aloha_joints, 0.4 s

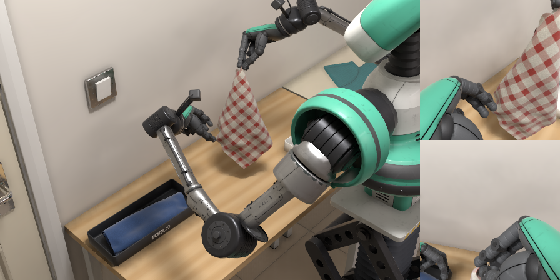R joints 55 34 -41 121 51 -79 79, 469 8 363, -3 64 -77, 100 -3 -6, 0, tips 16 40 122, 27 48 125, 5 40 122, -10 43 56, -22 42 51. L joints 23 39 -11 102 86 -78 5, 455 153 227, -33 -57 -75, -86 51 -1, 41, tips 15 -19 124, 24 -75 125, 6 -75 125, -10 -40 66, -21 -39 60. Torso joints 324. Base. Camera -503 1033 1227, 58 -53 -62, -69 -72 -3
[0.400, 0.681, -0.191, 1.781, 1.505, -1.356, 0.084, 0.43, 0.015, -0.019, 0.124, 0.024, -0.075, 0.125, 0.006, -0.075, 0.125, -0.010, -0.040, 0.066, -0.021, -0.039, 0.060, 0.952, 0.590, -0.717, 2.108, 0.894, -1.385, 1.380, 0.00, 0.016, 0.040, 0.122, 0.027, 0.048, 0.125, 0.005, 0.040, 0.122, -0.010, 0.043, 0.056, -0.022, 0.042, 0.051, 0.324, 0.000, 0.000, 0.000]

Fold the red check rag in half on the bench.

[0.415, 0.671, -0.207, 1.770, 1.510, -1.367, 0.074, 0.43, 0.015, -0.018, 0.124, 0.024, -0.075, 0.125, 0.006, -0.074, 0.125, -0.010, -0.040, 0.066, -0.021, -0.039, 0.060, 0.937, 0.615, -0.682, 2.054, 1.093, -1.297, 1.088, 0.00, 0.018, 0.056, 0.115, 0.020, 0.037, 0.120, 0.005, 0.036, 0.119, -0.010, 0.043, 0.055, -0.021, 0.041, 0.051, 0.324, 0.000, 0.000, 0.000]
